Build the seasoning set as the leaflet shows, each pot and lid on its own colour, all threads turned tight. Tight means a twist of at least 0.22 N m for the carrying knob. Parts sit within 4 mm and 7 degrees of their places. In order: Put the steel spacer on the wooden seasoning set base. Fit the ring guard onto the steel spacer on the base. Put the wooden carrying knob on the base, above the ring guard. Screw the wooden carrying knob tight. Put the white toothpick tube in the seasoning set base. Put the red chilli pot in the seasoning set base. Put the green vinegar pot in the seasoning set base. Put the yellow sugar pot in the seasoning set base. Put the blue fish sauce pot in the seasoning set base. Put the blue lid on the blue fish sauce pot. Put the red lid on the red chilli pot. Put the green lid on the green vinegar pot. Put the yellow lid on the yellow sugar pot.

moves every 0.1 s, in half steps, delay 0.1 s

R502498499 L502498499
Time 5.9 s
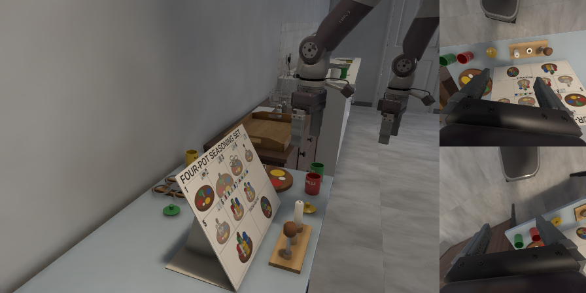C523 R632598489500600500435500424094e656477476 L555585447500600500436500423094e594479416

B502500503
B506500511
B513499522
B520499533
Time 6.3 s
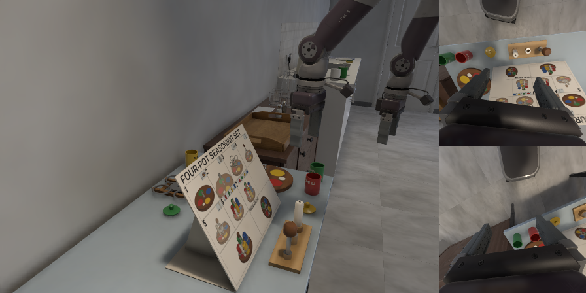C523 R630598489500600500437500422094e654477477 L553585446499600501437500422094e593479416

B526499544
B531499553
B535499561
B539500568
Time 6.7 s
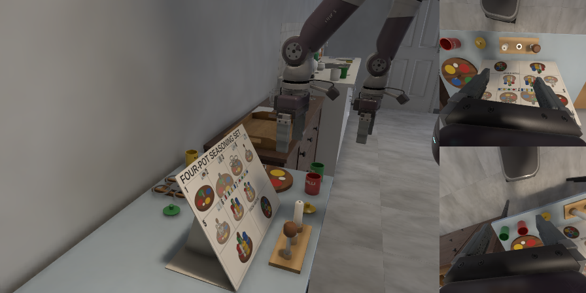C523 R610598490500600500448500414094e639477481 L540585436500600500449500414094e585479412

B543500573
B545500577
B546500579
B546500579
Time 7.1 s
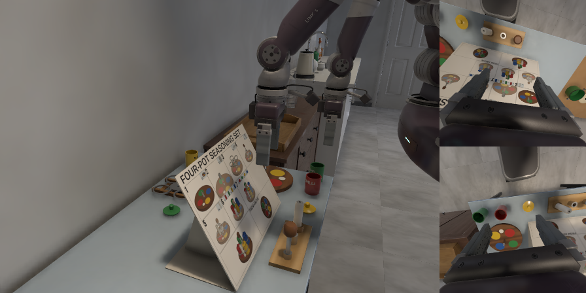C523 R579598485500600500469500405094e610477482 L523585417500600500469500405094e573479404

B546500578
B544500575
B541500571
B537500564
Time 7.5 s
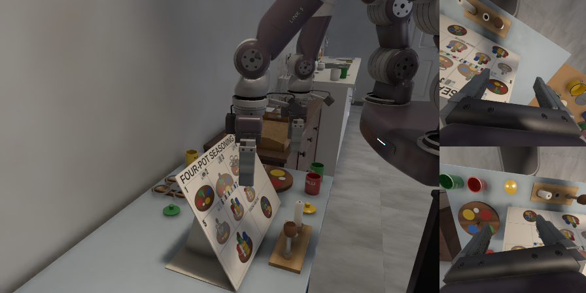C523 R550598472500600500491500400094e580477477 L510585394500600500492500400094e562479392

B533500557
B528499549
B523499539
B517499529
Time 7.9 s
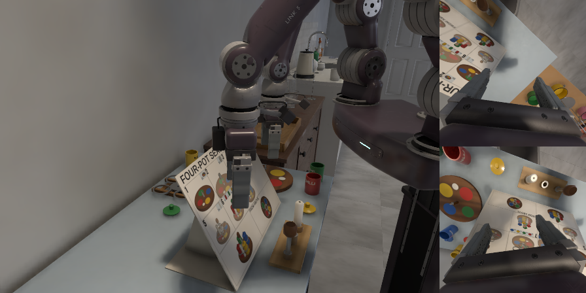C523 R531598459500600500508500400094e559477469 L505585376500600500508500400094e556479382

B510500517
B504500507
hold
hold
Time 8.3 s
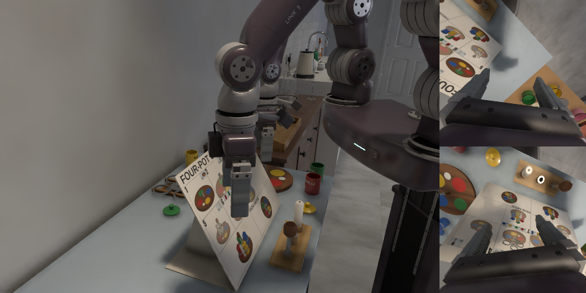C523 R526598455500600500512500401094e552477465 L504585370500600500513500401094e555479378

hold
hold
hold
hold
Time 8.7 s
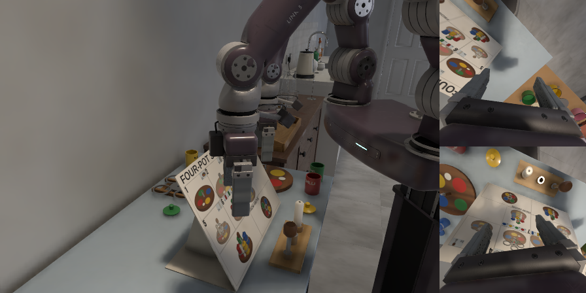C523 R527598456500600500512500401094e552477465 L504585371499600500513500401094e554479378

hold
R504498499500504500460 L506498499500498500462
R511500490500518500460 L516502494500484500500
R520504478500536500470 L530506487500466500500
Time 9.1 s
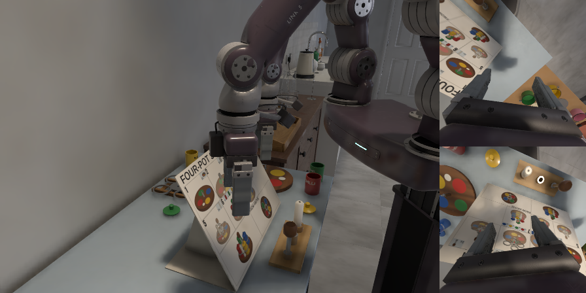C523 R527598455500600500509500400061e552477465 L505585370500600500515500401073e554479378

R529512466500554500500 L544516478500450500500
R535518459500564500500 L556526472500440500500
R537524458500568500500 L558536473500434500500
R535530457500570500500 L558546473500434500500
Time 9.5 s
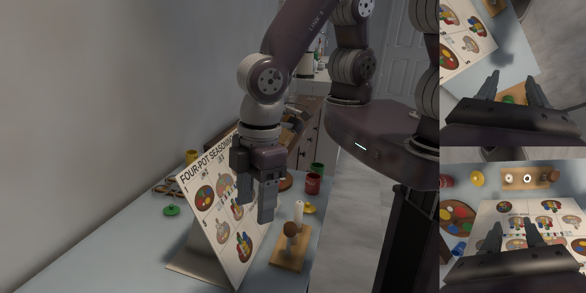C523 R533601447500600500469500405046e553478459 L514590365499600500551501414056e557478376

R535536457500572500500 L556558472498436500500
R535542457498572501500 L556568474498438500500
R535550457498570501500 L546572478500446500500
R537558458498570500500 L537572484500460500500
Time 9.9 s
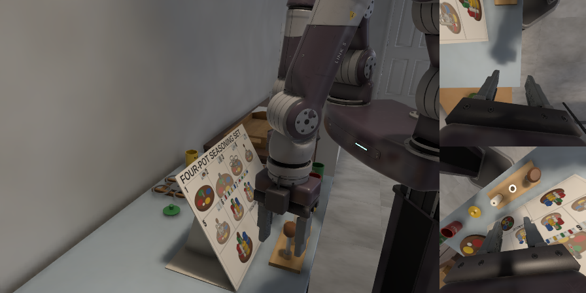C523 R540610438500600500425500434046e553484449 L526604359500600500585500447056e556482370

R537572459498568500500 L523558491498476500500
R534584463500564502500e498578434 L511540497498490500500
R524588471500550502500e491586436 L506520501
R515586479498534500500
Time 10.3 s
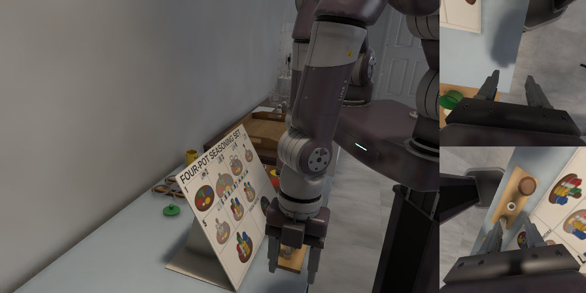C523 R547627429500600501403500477046e551498435 L530615357500600500592500462056e550491365

R508570492498516500500
R504548501
R501524502
hold
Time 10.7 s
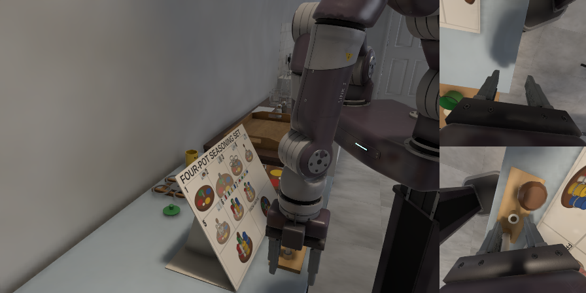C523 R548640427500600501401501488046e549513427 L530615357500600500592500461056e550492365

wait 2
R501500502
hold
L501496504
hold
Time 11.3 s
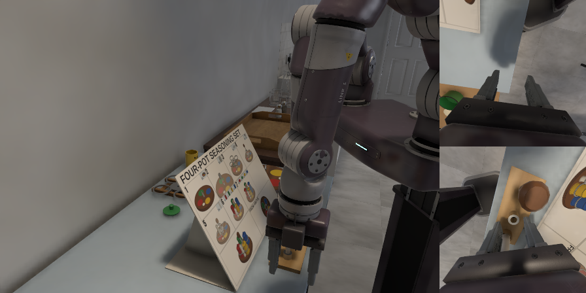C523 R548641427500600500401500487046e549514427 L530615357500600500592500461056e550492365

hold
hold
R500514500
R499528498
R499532498
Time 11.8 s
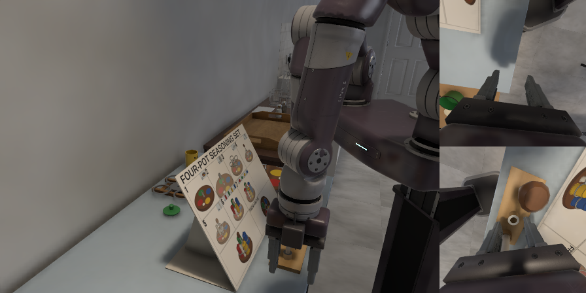C523 R548642427500600500401500487046e548515427 L530615357500600500592500461056e550491365

R500530500
R501522502
R501512502 L503498503
hold
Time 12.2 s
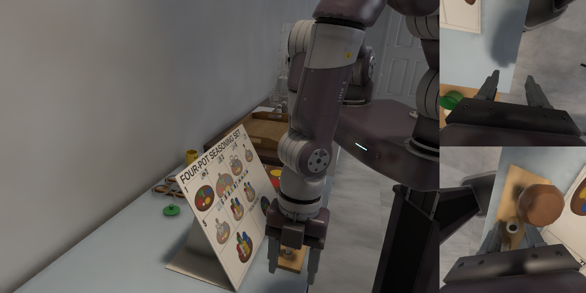C523 R548649426500600500401500487046e547522425 L530615357500600500592500461056e550491365

hold
R501498502500500502472
hold
hold
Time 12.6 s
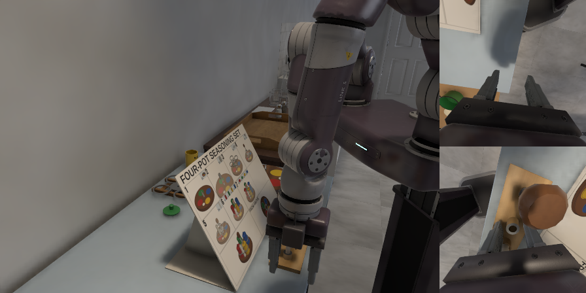C523 R547649426500600500401500487029e547522425 L530615357500600500592500461056e550491365

R502500500
hold
hold
R501472502500500500490
R501442502
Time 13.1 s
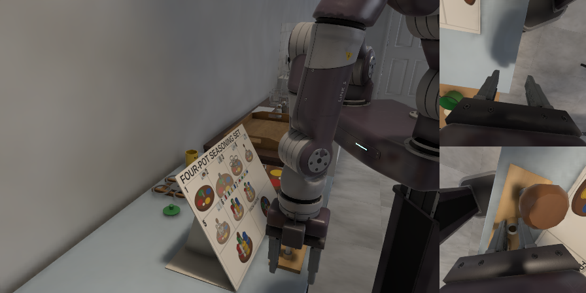C523 R548649426500600500401500487025e548522425 L530615357500600500592500461056e550491365

R501418504
R503404513 L502498507
R506406536 L507498529500496500500
R506420561 L515498557500492500500
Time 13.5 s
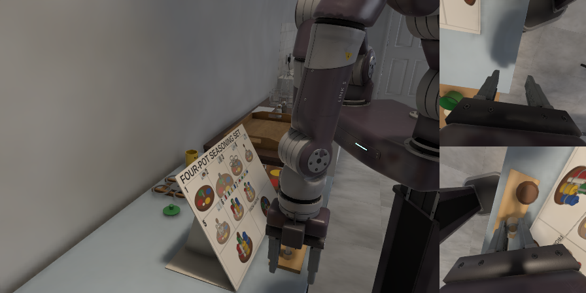C523 R548633427499600500401499487025e551506430 L530615358500600500592500461056e550491365

R505440583500498498500 L519500583500488502500
R505458598500496498500 L523504600500486502500
R506476604500496500500 L526506607500486500500
R503488606502496500500e482492541 L524508607500486500500e503506583
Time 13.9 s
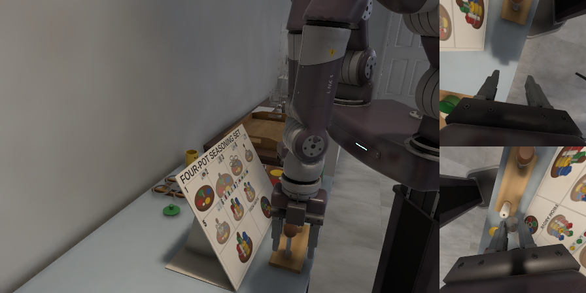C523 R548619446500600499401500486025e549493444 L534616377500600500595500470056e549490376

R501496607e455502586 L524510607500486500500
R498502609500496500500 L524510605500486500500
R498508609500496500500 L524512598500486500500
R497512606502496500500 L518512589500488500500
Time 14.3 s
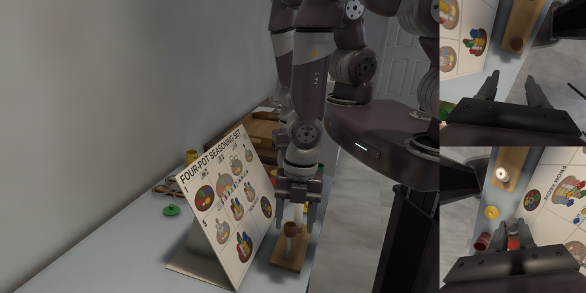C523 R548619469500600498401500483025e540492464 L540619399500600500598500480056e548492395

R494516603504496501500 L512510569500490500500
R494520603 L508510545
R492522601502496499500 L503506521502498500500
R488524600 L501500506502498500500
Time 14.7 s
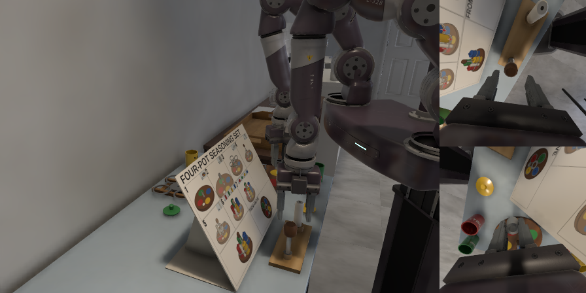C523 R546623492500600499402500481025e536496491 L543622412500600499599500486056e549495409

R486526600502496500500 L500496500e539504483
R485528597 Le535504484
R484528591504496501500 Le532504485
R485528581 Le532504485
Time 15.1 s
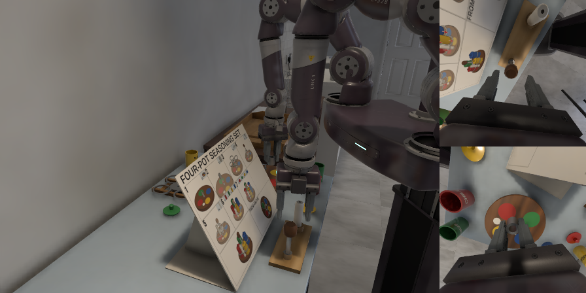C523 R543629513500600499402500478025e540502513 L542622412500600500599500487056e551496408

R487524561502498500500 Le532504487
R491518539 Le530504487
R496508517 Le530506487
R501500504 Le530506487
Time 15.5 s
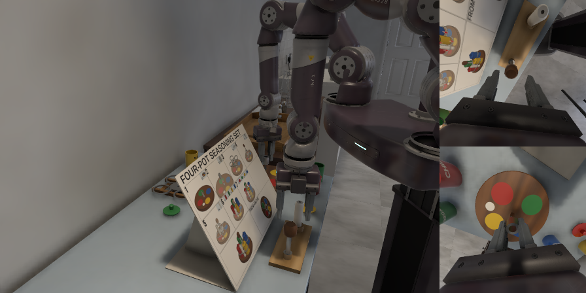C523 R540634525500600500403500476025e542507522 L542622412500600500599500487056e551496408

Le530506487
R502498499 Le532506487
Le532504487
Le532504487
Le532504487
R503496497 Le532504487
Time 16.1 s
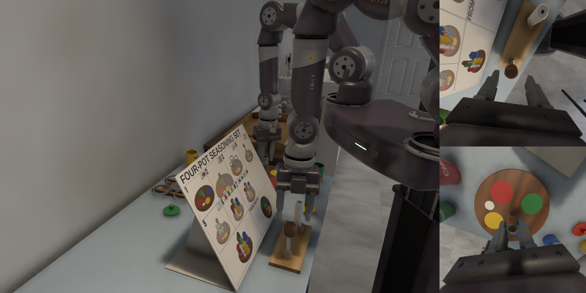C523 R540634525500600500403500477025e542507523 L542622412500600500599500487056e551496408

Le532504487
Le532504487
Le532504487
Le532504487
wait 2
R504498499
R506500501500500498500
R503506503499500494500
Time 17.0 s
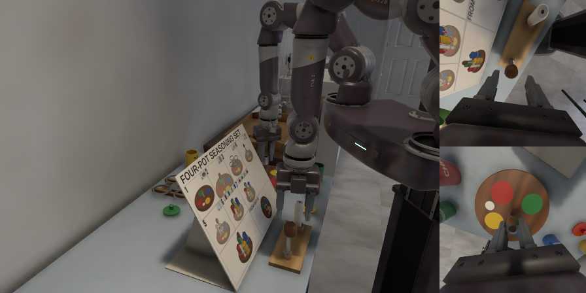C523 R540634525500600500403500477025e542507523 L542622412500600500599500487056e551496408

R500514502497500487500
R500520500496500485500
R500522498497500487500
R500516500
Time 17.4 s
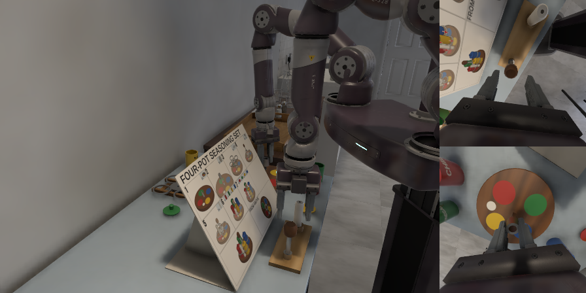C523 R541637525508600497403507477025e535511527 L542622412500600500599500487056e551496408

R500508498
R502500499
R504502499
R504502499
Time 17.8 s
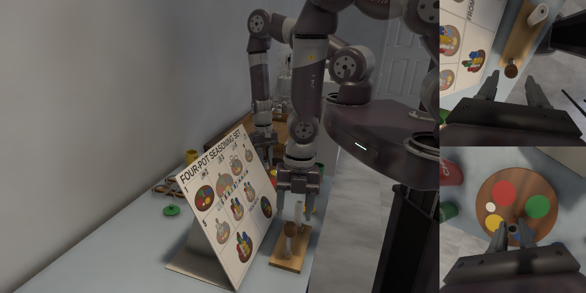C523 R541640525511599497403510476025e533513527 L542622412500600500599500487056e551496408

R504502499
R504502501503500505500
R504504499503500511500
R504504499504500515500
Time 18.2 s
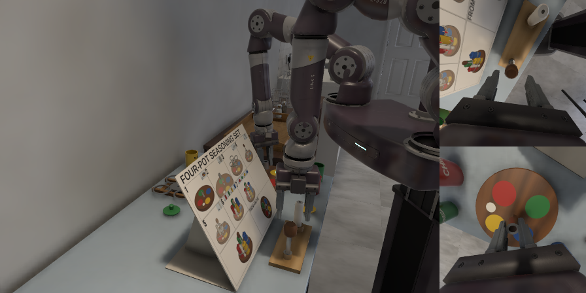C523 R541640525509600498403508476025e534513527 L542622412500600500599500487056e550496409

R503506497503500513500
R501506496500500508500
R501506496500500502500
hold
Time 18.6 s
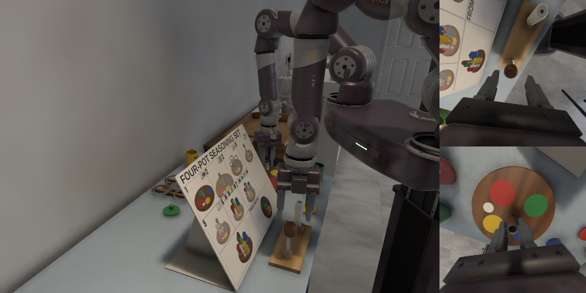C523 R541640525499600500403499476025e539513527 L542622412500600500599500487056e550496409

hold
R500500498493500502500
R502494500485500504500
R501494502485500504500
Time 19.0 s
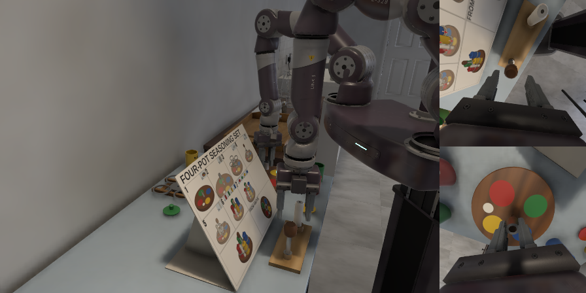C523 R541640525499600498403499476025e539513528 L542622412500600500599500487056e550496409

R504496501489500503500
hold
R502500499
R501502496
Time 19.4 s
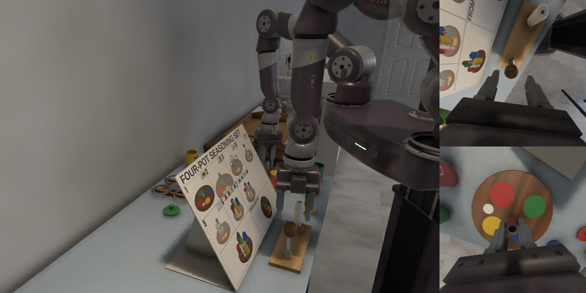C523 R541640526497599490403495477025e541513533 L542622412500600500599500487056e551496408

R499500494
hold
R503500495
R503500497504500499500
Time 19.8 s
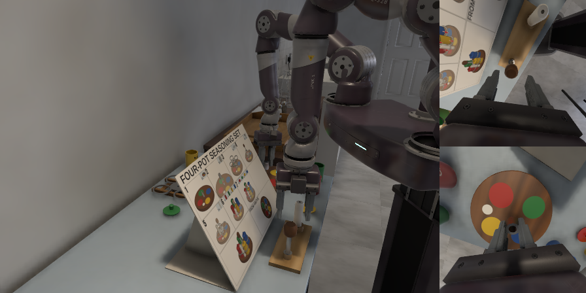C523 R541640525497599490403495477025e540513533 L542622412500600500599500487056e551496408

R503500497511500497500
R502500499514500495500
R504500499513500497500
R504500499509500498500
